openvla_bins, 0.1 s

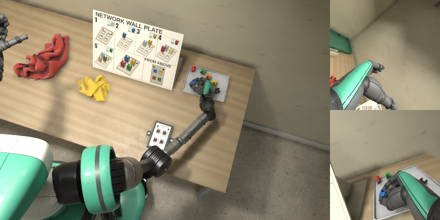R 141 -135 1448, -59 -32 74, 69 -68 26, 7, tips 15 29 124, 16 60 125, 6 43 71, -10 41 63, -21 39 57. L -481 -259 941, 66 -71 23, 74 59 -30, 96, tips 15 12 123, 21 -106 124, 4 -106 125, -13 -107 122, -28 -104 102. Base. Camera 1339, 0 -35 -93

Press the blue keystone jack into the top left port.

126 129 119 128 127 126 0 128 128 128 128 128 128 128 128 127 128 128 128 128 128 127 128 128 128 128 128 128 255 128 128 128 128 128 128 128 128 128 128 128 128 128 128 128 128 128 128
